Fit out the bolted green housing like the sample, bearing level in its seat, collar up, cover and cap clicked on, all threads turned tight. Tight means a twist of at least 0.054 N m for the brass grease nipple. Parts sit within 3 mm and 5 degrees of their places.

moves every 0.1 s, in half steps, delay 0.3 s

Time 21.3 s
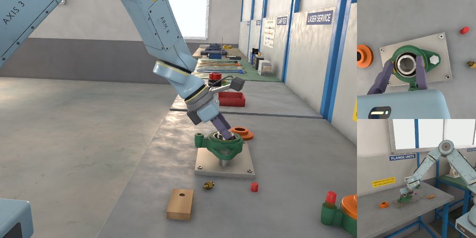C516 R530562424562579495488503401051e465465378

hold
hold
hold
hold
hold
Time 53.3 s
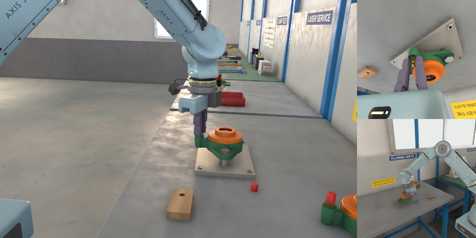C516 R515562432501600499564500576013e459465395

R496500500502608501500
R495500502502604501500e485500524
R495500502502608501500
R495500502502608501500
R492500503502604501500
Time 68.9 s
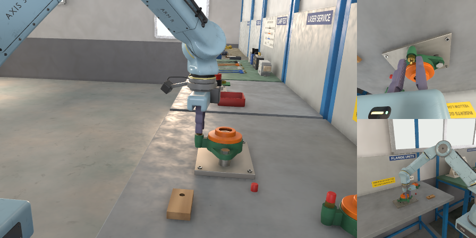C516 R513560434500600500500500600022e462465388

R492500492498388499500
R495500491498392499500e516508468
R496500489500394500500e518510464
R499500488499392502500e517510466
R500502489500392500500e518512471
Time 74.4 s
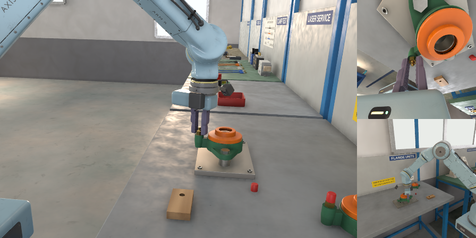C516 R515562430500600499579500439015e452465405

R498502499500536500500
R500500500500518500500
R500500500
hold
hold
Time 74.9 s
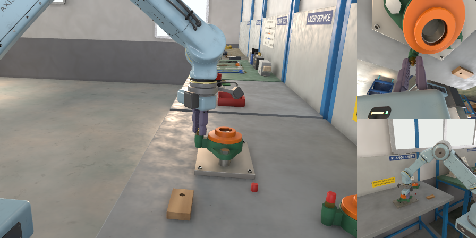C516 R514562430500600499553500415013e451465408

R500500500500510500500
R498500499500522500500
R498500499500528500500
R498500499500528500500
R498502499500526500500
R498502499500524500500e488506521
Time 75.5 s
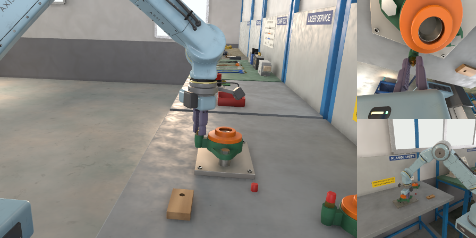C516 R514562429500600499544500410013e450465409

R498502499500514500500
hold
R500502500500502500500
hold
hold
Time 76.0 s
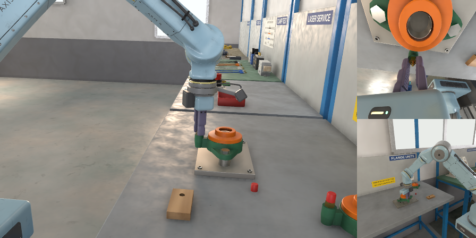C516 R514562429500600500527500404014e448466412

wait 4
R501500498500500500510
R502498495500500500506e495502506
R505488489504498500500e492496503
R508476486512494497507e495486482
R518474469527488494500e509470441
R527480455539480491500
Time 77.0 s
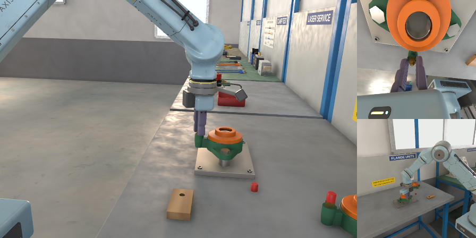C516 R514562428500600500527500404020e447466413

R531490446543478486500
R530498448540478485500
R528504451538478484500
R532508444534478478500
R539512432527478468500
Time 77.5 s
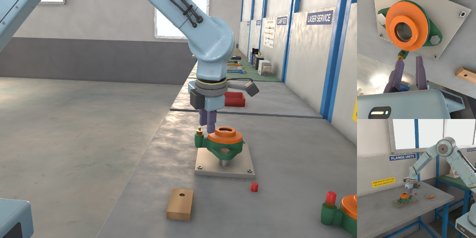C516 R520557418506595530542525413027e453459391

R542518425517476462500
R545528419502478455500
R547532420491482452500e524516427
R541532433486486459500
R532528448488490468500
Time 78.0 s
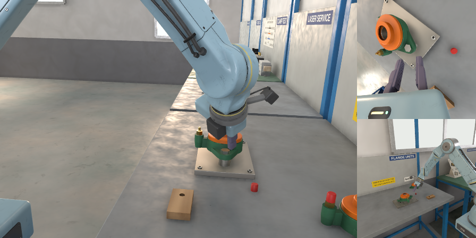C516 R530561400521582554567528431027e463461368

R518520469494494480500
R509510484498498490500
hold
hold
hold
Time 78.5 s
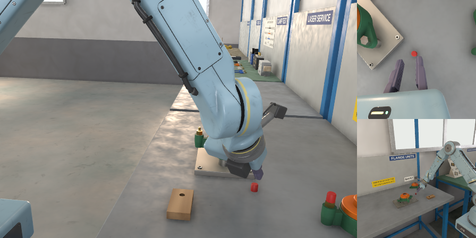C516 R539568386539577550578501437027e467465356

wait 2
R504508506
R508518512500498500500
R510524517
R510524517501500498494
R506522516
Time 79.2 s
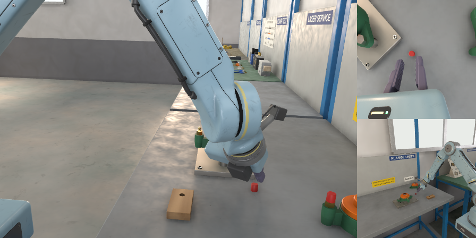C516 R539570387540577550578500438027e469467357

R504516511
R501510507
R502506505
hold
R499500502
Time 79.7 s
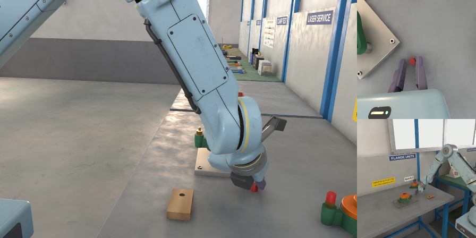C516 R541575391540577550578500438021e472470357

R497500501502500501479
hold
hold
hold
hold
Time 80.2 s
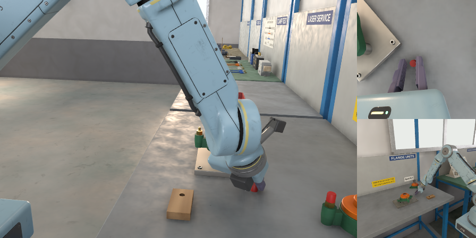C516 R541576391540577551579500438018e473471357

hold
hold
hold
R498486505500498500500
R492472512
R478460530498496499500
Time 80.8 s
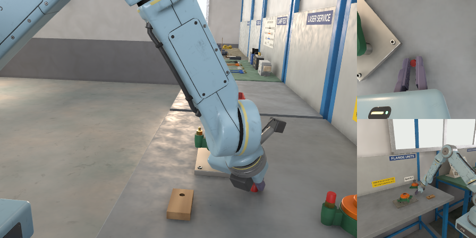C516 R541576391540576551579500438013e473471357

R465454550498494499500
R455452566499492502500
R452456573499492502500
R450458578500490500500e458468530
R446458581500490500500e459470528
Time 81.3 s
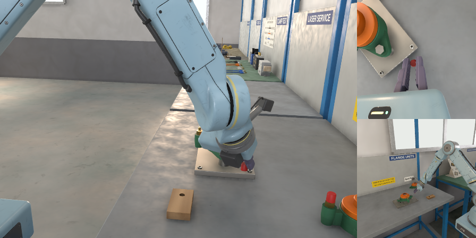C516 R534565401537577552581500442013e464462364

R449462580502490501500
R452466579502492501500
R456474568500492500500
R464480556500494500500
R479488537500496500500
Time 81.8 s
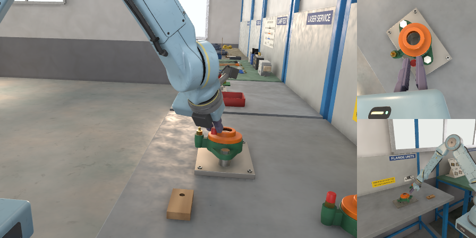C516 R520554423533577555586500449013e453455372

R490494517
R498498505
R499500502
hold
hold
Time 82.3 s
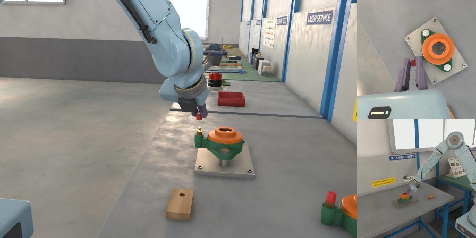C516 R515551432531577556588500452013e449453376

hold
R501510498
R501522498
R503528497
R503526497
R500524500
R500520500
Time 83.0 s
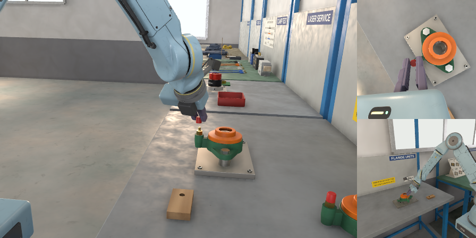C516 R515555431531577556588500452013e452455376

R500518500
R501520503500500500500
R501524503e518512495
R501524503
R501524503
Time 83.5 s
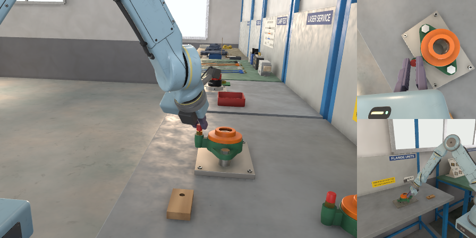C516 R515558431531576557588500452013e455456375

hold
hold
R499516502
R500510500
R498506499
R498502499497500501506
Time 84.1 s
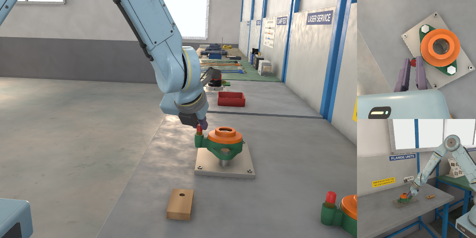C516 R515559431531576557588500452013e456457374

hold
R498500499
hold
R498498499
hold
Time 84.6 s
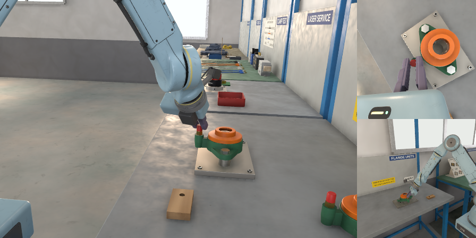C516 R515559431531576556588500452013e455457374

hold
hold
R500500500
hold
hold
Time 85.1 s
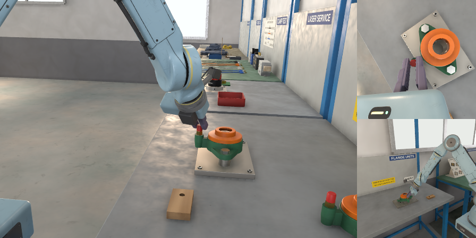C516 R516559431531577556588500452013e455456374

hold
R500500500500500500513
hold
hold
hold
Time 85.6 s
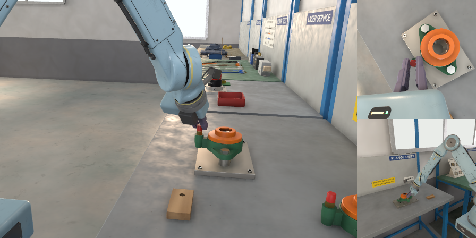C516 R516559431531577556588500452013e455457374

R499494497
R495480491
R493462486
R491442481
R487430479
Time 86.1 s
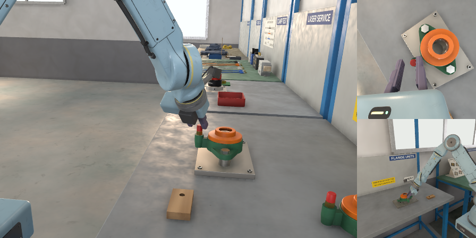C516 R515557431531577556588500452026e454455374

R484426477
R487434479
R490452487
R497472492
R499488497
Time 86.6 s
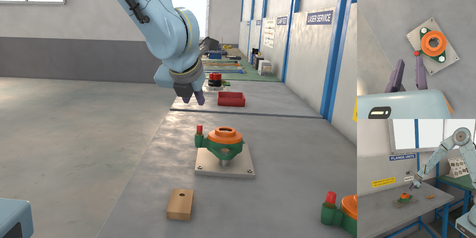C516 R512539425531576557588500452026e438447373

hold
hold
hold
hold
hold
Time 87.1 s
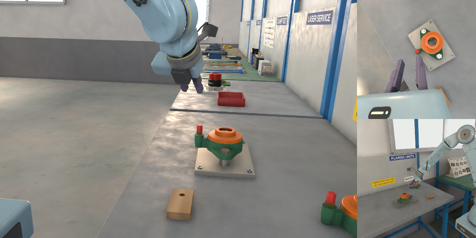C516 R511535424531576556588500452026e435446372

hold
hold
hold
hold
hold
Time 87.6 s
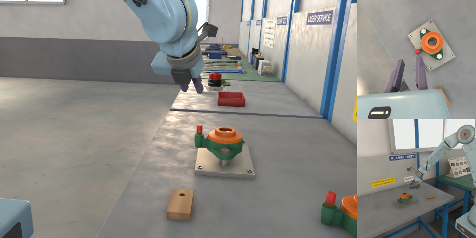C516 R511535424531576556588500452026e435446372

done
